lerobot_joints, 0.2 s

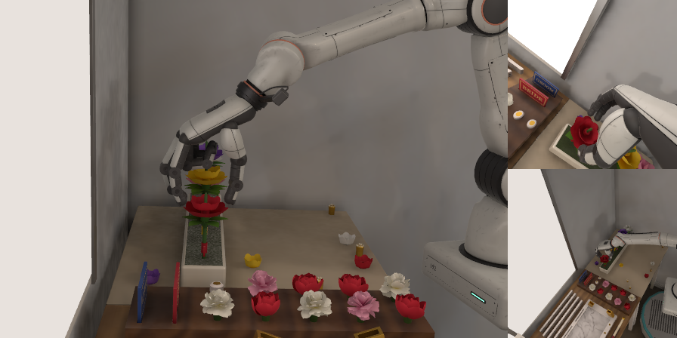R joints 6 12 99 -17 37 1, 702 -62 185, 0 0 -100, 98 -21 0, 69, tips 21 21 177, 34 112 178, 9 111 178, -14 57 93, -30 55 84. Torso joints 430. Base. Camera 1030 1157 553, -32 -92 -24, -95 31 5
{"j1.pos": 6.2, "j2.pos": 12.1, "j3.pos": 99.0, "j4.pos": -16.7, "j5.pos": 37.4, "j6.pos": 1.4, "grip.pos": 51, "thumb_x.pos": 20.9, "thumb_y.pos": 21.0, "thumb_z.pos": 176.7, "index_x.pos": 34.0, "index_y.pos": 111.8, "index_z.pos": 178.4, "middle_x.pos": 8.9, "middle_y.pos": 111.1, "middle_z.pos": 177.6, "ring_x.pos": -13.8, "ring_y.pos": 57.3, "ring_z.pos": 93.4, "little_x.pos": -30.3, "little_y.pos": 55.2, "little_z.pos": 84.1, "t1.pos": 429.7, "forward.pos": 0.0, "left.pos": 0.0, "turn_left.pos": 0.0}

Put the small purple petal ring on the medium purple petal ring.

{"j1.pos": 6.2, "j2.pos": 11.7, "j3.pos": 98.4, "j4.pos": -16.8, "j5.pos": 38.4, "j6.pos": 0.8, "grip.pos": 51, "thumb_x.pos": 21.0, "thumb_y.pos": 20.4, "thumb_z.pos": 176.7, "index_x.pos": 34.0, "index_y.pos": 112.1, "index_z.pos": 178.4, "middle_x.pos": 8.9, "middle_y.pos": 111.2, "middle_z.pos": 177.6, "ring_x.pos": -13.9, "ring_y.pos": 57.3, "ring_z.pos": 93.7, "little_x.pos": -30.2, "little_y.pos": 55.6, "little_z.pos": 84.0, "t1.pos": 429.8, "forward.pos": -0.1, "left.pos": -0.1, "turn_left.pos": 0.0}
